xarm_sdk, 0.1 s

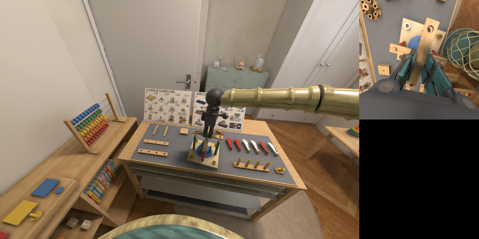R 666 7 208, 0 0 -100, -100 4 0, 23. Base. Camera 133 24 700, 76 22 -61, 28 -96 0
arm.set_servo_cartesian([665.7, 7.4, 207.5, -180.0, -0.1, -92.2])
arm.set_gripper_position(176)
base.move(0.0, 0.0, 0.0)

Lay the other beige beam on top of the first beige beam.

arm.set_servo_cartesian([665.0, 6.8, 194.3, -180.0, -0.1, -92.2])
arm.set_gripper_position(99)
